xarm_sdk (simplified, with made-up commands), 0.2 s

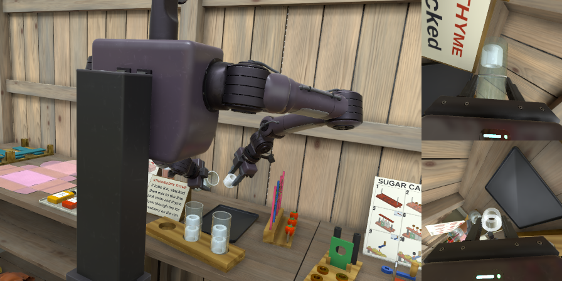R 513 -24 187, 21 55 -81, -57 -61 -56, 42. L 527 96 144, 86 -9 -50, 51 28 81, 59. Base. Camera -614 -506 570, 87 46 -19, 48 -88 7
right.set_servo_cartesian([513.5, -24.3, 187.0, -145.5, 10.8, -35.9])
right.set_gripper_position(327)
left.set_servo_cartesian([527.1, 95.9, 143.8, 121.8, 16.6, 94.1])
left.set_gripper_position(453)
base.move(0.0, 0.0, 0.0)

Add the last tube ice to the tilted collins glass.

right.set_servo_cartesian([503.4, -12.1, 195.5, -136.9, 13.6, -36.0])
right.set_gripper_position(258)
left.set_servo_cartesian([527.0, 95.8, 144.3, 121.7, 16.5, 94.1])
left.set_gripper_position(366)
base.move(0.0, -0.1, 0.0)
